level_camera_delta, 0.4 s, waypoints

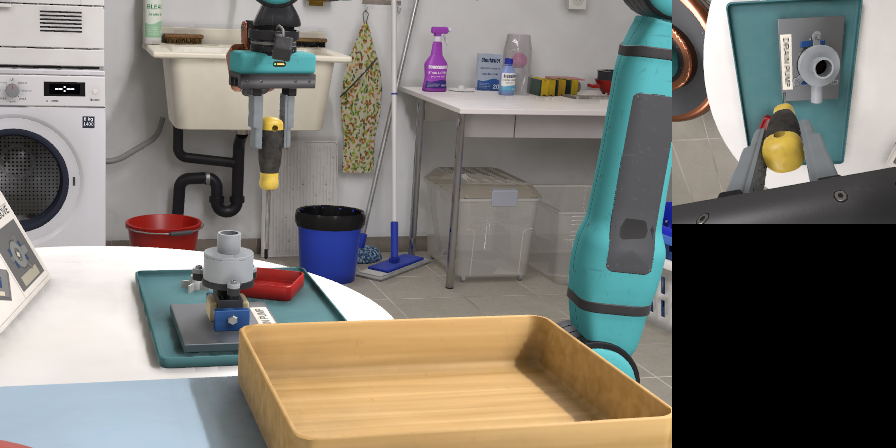R -81 235 1551, 0 100 0, -91 0 -42, 31. Camera 1217, 1 22 98, 100 -5 0

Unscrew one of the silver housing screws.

R485484484500615500492
